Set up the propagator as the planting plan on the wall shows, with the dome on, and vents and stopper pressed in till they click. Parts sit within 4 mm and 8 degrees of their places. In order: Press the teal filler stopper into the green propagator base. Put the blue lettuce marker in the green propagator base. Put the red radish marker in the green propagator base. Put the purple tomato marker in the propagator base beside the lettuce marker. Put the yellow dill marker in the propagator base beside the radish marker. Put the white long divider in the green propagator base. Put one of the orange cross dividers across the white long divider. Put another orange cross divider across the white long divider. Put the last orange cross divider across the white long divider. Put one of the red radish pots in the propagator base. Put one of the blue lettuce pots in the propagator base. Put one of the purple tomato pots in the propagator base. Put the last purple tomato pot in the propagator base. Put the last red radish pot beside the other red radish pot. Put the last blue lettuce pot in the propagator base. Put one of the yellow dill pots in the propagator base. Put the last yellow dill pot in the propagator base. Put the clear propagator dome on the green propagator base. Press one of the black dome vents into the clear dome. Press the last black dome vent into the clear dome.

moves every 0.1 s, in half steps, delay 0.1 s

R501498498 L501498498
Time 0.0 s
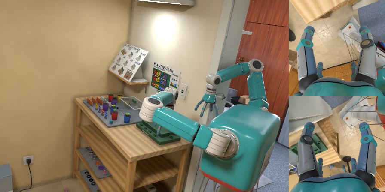C519 R611642620500600500438500421126t500427623i572500623m500572623r428500623e677569645 L546663589500600500562500578126t500573623i573500623m500427623r427500623e517609523

R501494498 L501494498
R501484498e499496510 L501484498e500492500
R501470498e499482510 L501470498e500480500
R501458498e499466504 L503458500e500470500
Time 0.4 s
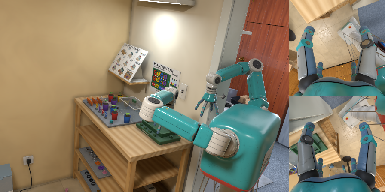C519 R611640620500600500438500421126t500427623i572500623m500572623r428500623e677569645 L546661589500600500562500578126t500573623i573500623m500427623r427500623e517608523

R501450498e503458500 L501450498e500464500
R501446498e503458500 L501446498e500462500
R503452500e503460500 L501452498e500462500
R503458500e500460500 L500458500e500464500
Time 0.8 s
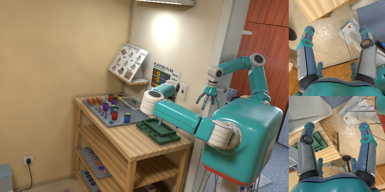C519 R611629620500600500438500421126t500427623i572500623m500572623r428500623e677561646 L546650589500600500562500578126t500573623i573500623m500427623r427500623e517600523

R501458498e500460500 L500458500e500464500
R501458498e499460502 L501456498e500464500
R501458498e499460502 L503458497e500464500
R501458498e499460502 L503460500e500464500
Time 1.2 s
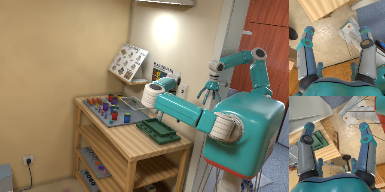C519 R611621620500600500438500421126t500427623i572500623m500572623r428500623e677552646 L546643589500600500562500578126t500573623i573500623m500427623r427500623e517592523

R501458498e500460500 L503458500e500464500
R501458498e500460500 L501456498e500464500
R501458498e500460500 L501458498e500464500
R501458498e500460500 L501458498e500464500
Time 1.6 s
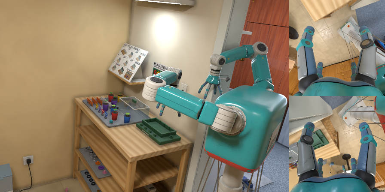C519 R611612620500600500438500421126t500427623i572500623m500572623r428500623e677543646 L546633589500600499562500578126t500573623i573500623m500427623r427500623e517584524

R501464498e499460502 L501462498e500468500
R501474498e496466502 L501474498e499476502
hold
hold
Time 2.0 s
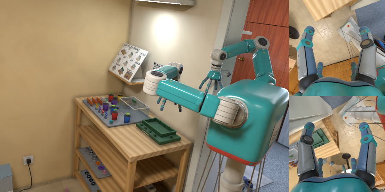C519 R611605620500600500438500421126t500427623i572500623m500572623r428500623e677535646 L546627589500600500562500578126t500573623i573500623m500427623r427500623e517577524

hold
hold
hold
R501494498t500504500i496500500m500496500r504500500
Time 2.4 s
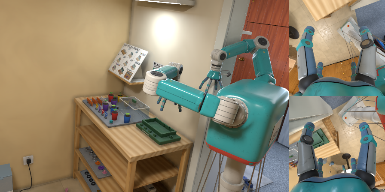C519 R611605620500600500438500421126t500427623i572500623m500572623r428500623e677535646 L546627589500600499562500578126t500573623i573500623m500427623r427500623e517577524

Rt500512500i488500500m500488500r512500500
R501494498
Rt500510499i490500499m500490499r510500499
Rt500507499i490500499m500490499r510500499
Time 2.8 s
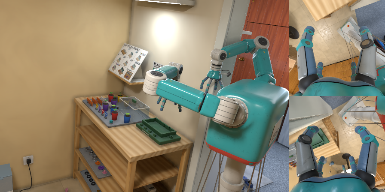C519 R611605620500600500438500421109t500439623i561500624m500561624r439500624e677534646 L546627589500600500562500578126t500573623i573500623m500427623r427500623e517577524

Rt500506500i489500500m500489500r511500500
Rt500505500i488500500m500488500r512500500
Rt500505500i487500500m500487500r513500500
R503496500t500507500i488500500m500488500r512500500
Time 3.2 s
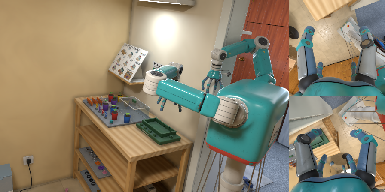C519 R611605620500600500438500421089t500446623i549500623m500549623r451500623e677534646 L546627589500600500562500578126t500573623i573500623m500427623r427500623e517577524

Rt500508500i488500500m500488500r512500500
Rt500509500i489500500m500489500r511500500
Rt500509500i495500500m500495500r505500500
Rt500512500i495500500m500495500r505500500
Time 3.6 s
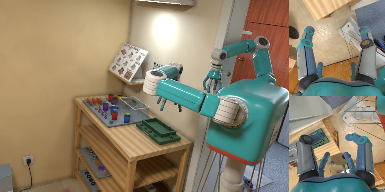C519 R611605620500600500438500421066t500456623i535500623m500535623r465500623e677534646 L546627589500600500562500578126t500573623i573500623m500427623r427500623e517577524

Rt500509500i499500500m500499500r501500500
Rt500508498i485500496m500485496r515500496
Rt500503500i498500500m500498500r502500500
Rt500507499i490500498m500490498r510500498
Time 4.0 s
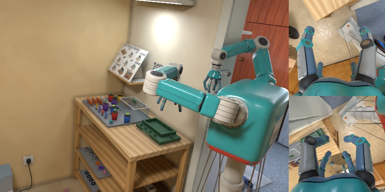C519 R611605620500600500438500421048t500467622i528500622m500528622r472500622e677534646 L546627589500600500562500578126t500573623i573500623m500427623r427500623e517577524

Rt500501501i505500501m500505501r495500501 B499500499
B498500498
R503496497i506500501m500506501r494500501 B497500497
B496500495
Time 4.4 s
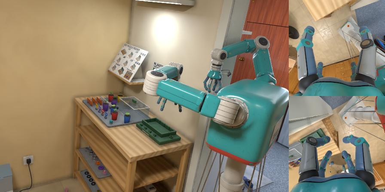C519 R611605620500600500438500421047t500469623i530500622m500530622r470500622e678534646 L547627589500600500562500578126t500573623i573500623m500427623r427500623e517577523

B496500494
B495500493
B493500493
B493499493
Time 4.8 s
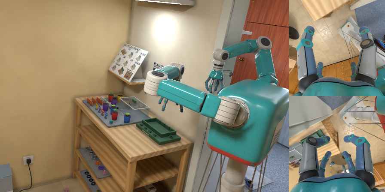C519 R614605619500600500437500422049t500468623i531500623m500531623r469500623e680534644 L549627589500600499563500578126t500573623i573500623m500427623r427500623e518577523

B492499492
B491499491
B491499490
B491498490
